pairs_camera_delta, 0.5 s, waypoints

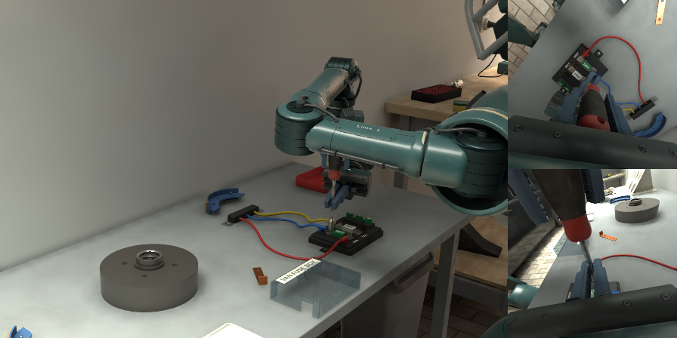R 181 78 1539, -47 53 -71, -88 -17 45, 7. L 185 -14 1510, -3 95 31, -99 -7 12, 40. Base. Camera 652, 2 -95 -31

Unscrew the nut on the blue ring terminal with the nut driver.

R: position x=+0 y=-1 z=+0 rotation rx=+0.3 ry=+0.2 rz=-0.2 grip=+1 | L: position x=+0 y=-1 z=-1 rotation rx=+0.1 ry=-3.2 rz=-0.9 grip=-39 | base forward=+0 left=-1 turn_left=+0.0
